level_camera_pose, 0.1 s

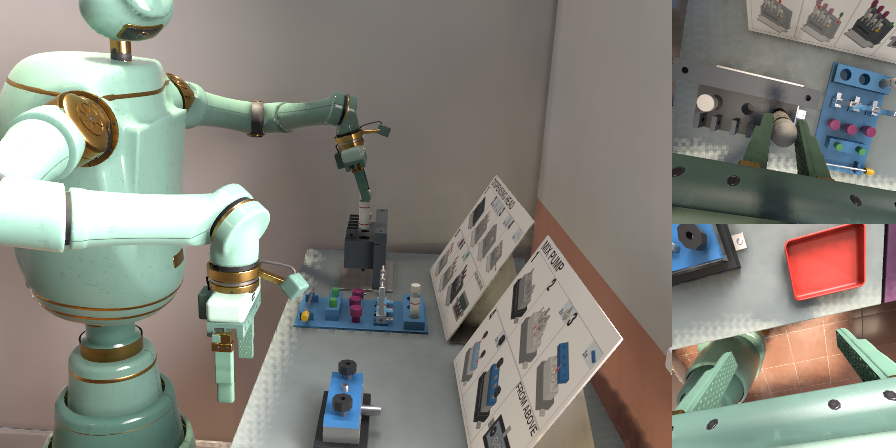R -125 450 824, 0 100 0, -8 0 -100, 110. L 79 394 1592, 31 95 -3, -8 0 -100, 24. Base. Camera 1404, 1 28 96, 100 -2 0
R469612456500600500492500400110 L520599648531595497492500400024 B500500500

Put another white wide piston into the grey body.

L520598648531595497492500400000
